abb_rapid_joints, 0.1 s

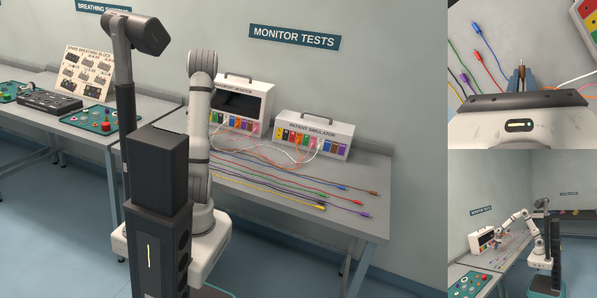R joints -22 16 111 26 37 -58, 535 260 899, 20 37 -91, 88 -48 -1, 13. Torso joints 351. Base. Camera -748 -417 1557, 82 32 -47, 40 -91 7
MoveAbsJ [-22.4,16.2,110.8,26.4,36.5,-57.9], vmax, fine, tool0;
g_MoveTo 12.8;
Set_torso [350.7];
Set_base [0.0,0.0,0.0];

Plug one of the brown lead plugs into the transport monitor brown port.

MoveAbsJ [-19.1,14.5,111.6,23.6,35.5,-50.2], vmax, fine, tool0;
g_MoveTo 0.0;
Set_base [0.1,0.0,0.0];
